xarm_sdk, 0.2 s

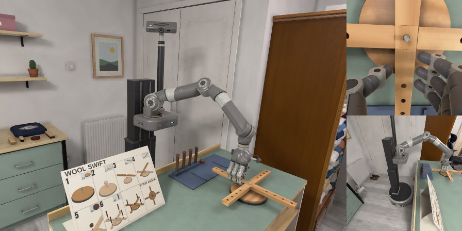R 741 67 71, 2 -3 -100, -1 -100 3, 43, tips 0 -34 176, 30 32 178, 0 32 178, -30 32 178. Base. Camera 1265 -997 710, -69 68 -25, 70 72 4
arm.set_servo_cartesian([741.1, 67.5, 70.6, 178.4, -1.1, -0.6])
arm.set_gripper_position(239)
arm.move_thumb(0.0, -34.1, 175.6)
arm.move_index(30.3, 32.4, 178.3)
arm.move_middle(0.0, 32.0, 177.9)
arm.move_ring(-30.3, 32.0, 177.8)
base.move(0.0, 0.0, 0.0)

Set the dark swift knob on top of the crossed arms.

arm.set_servo_cartesian([741.2, 67.6, 79.5, 178.4, -1.1, -0.6])
arm.set_gripper_position(241)
arm.move_thumb(0.0, -34.7, 175.6)
arm.move_index(30.3, 31.9, 178.2)
arm.move_middle(0.0, 31.2, 177.8)
arm.move_ring(-30.3, 32.3, 177.7)
